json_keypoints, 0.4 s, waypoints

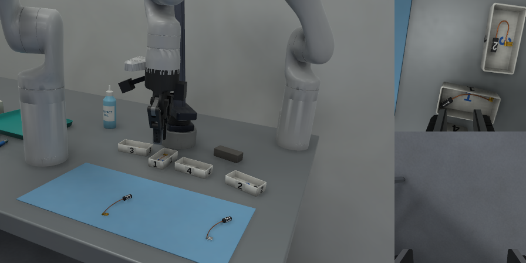R 486 -569 221, 0 0 -100, 0 -100 0, 85. L 127 -81 81, -2 0 -100, -88 47 2, 26. Camera 867 -252 344, -89 32 -32, 31 95 7
{"right": {"points": [486.3, -568.8, 341.3, 486.3, -516.2, 221.3, 486.3, -621.4, 221.3]}, "left": {"points": [129.3, -81.2, 201.3, 107.0, -70.0, 81.6, 147.9, -91.6, 80.9]}}

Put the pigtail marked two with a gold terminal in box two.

{"right": {"points": [486.3, -568.8, 341.3, 486.3, -516.1, 221.3, 486.3, -621.4, 221.3]}, "left": {"points": [108.0, -93.8, 201.1, 79.2, -93.1, 82.4, 125.2, -94.1, 80.2]}}
